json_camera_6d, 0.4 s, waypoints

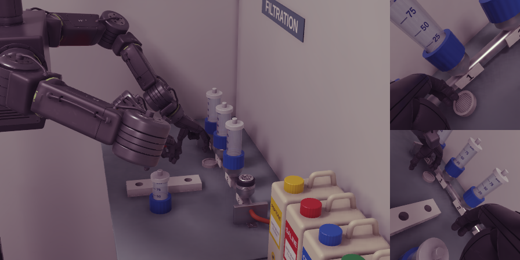R -91 85 1549, 0 92 40, 83 -23 51, 64, tips 12 1 105, 20 78 106, 6 77 105, -8 34 55, -18 33 49. L -8 59 1808, 1 91 41, -98 10 -20, 64, tips 13 -1 105, 20 -78 105, 5 -77 106, -8 -34 55, -18 -33 50. Base. Camera 846, 0 -91 -41
{"right": {"position": [-0.091, 0.085, 1.549], "rotation": [-0.560, -0.333, 0.758, 0.828, -0.225, 0.513], "gripper": 0.064, "thumb": [0.012, 0.001, 0.105], "index": [0.020, 0.078, 0.106], "middle": [0.006, 0.077, 0.105], "ring": [-0.008, 0.034, 0.055], "little": [-0.018, 0.033, 0.049]}, "left": {"position": [-0.008, 0.059, 1.808], "rotation": [0.221, 0.396, -0.891, -0.975, 0.097, -0.199], "gripper": 0.064, "thumb": [0.013, -0.001, 0.105], "index": [0.020, -0.078, 0.105], "middle": [0.005, -0.077, 0.106], "ring": [-0.008, -0.034, 0.055], "little": [-0.018, -0.033, 0.050]}, "base": [0.000, 0.000, 0.000]}

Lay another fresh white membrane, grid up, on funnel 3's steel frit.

{"right": {"position": [-0.092, 0.085, 1.549], "rotation": [-0.560, -0.333, 0.758, 0.828, -0.225, 0.513], "gripper": 0.064, "thumb": [0.012, 0.001, 0.105], "index": [0.020, 0.078, 0.106], "middle": [0.006, 0.078, 0.105], "ring": [-0.008, 0.034, 0.055], "little": [-0.018, 0.033, 0.049]}, "left": {"position": [-0.006, 0.067, 1.812], "rotation": [0.206, 0.398, -0.894, -0.979, 0.091, -0.185], "gripper": 0.063, "thumb": [0.013, -0.001, 0.105], "index": [0.019, -0.078, 0.105], "middle": [0.005, -0.077, 0.106], "ring": [-0.008, -0.033, 0.055], "little": [-0.018, -0.033, 0.050]}, "base": [0.000, 0.000, 0.000]}
